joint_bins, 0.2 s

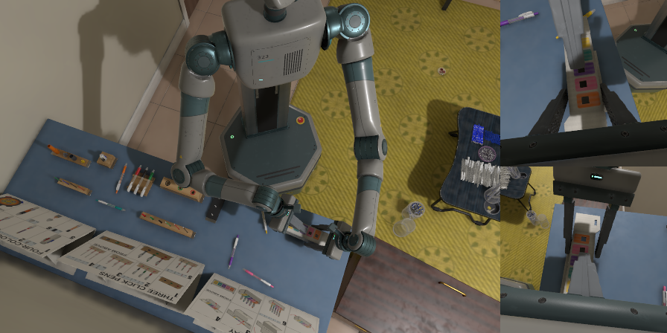R joints 36 24 -45 110 -137 80 2, 619 -44 94, 36 45 -82, 79 -61 1, 0. L joints 51 5 -38 53 67 -100 84, 644 -11 34, -35 -46 -82, -79 61 0, 63. Torso joints 761. Base. Camera 847 -242 1552, -33 4 -94, 23 97 -4

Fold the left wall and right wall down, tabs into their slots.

115 146 135 149 132 123 129 0 138 132 132 126 132 117 128 125 128 128 128 128
